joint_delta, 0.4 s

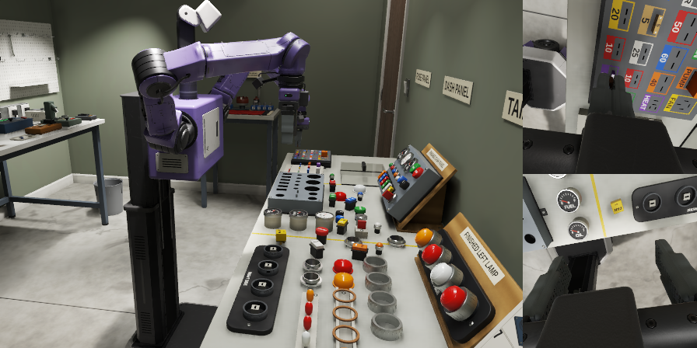R joints 168 51 32 103 -9 -117 70, 430 -310 304, 0 0 -100, 0 -100 0, 94. L joints 157 23 -39 101 13 -56 62, 388 553 91, 0 -1 -100, 100 0 0, 4. Torso joints 710. Base. Camera 535 -1384 520, -16 94 -29, 99 17 1

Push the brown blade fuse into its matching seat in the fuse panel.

L418630492288508418461496 B500500500
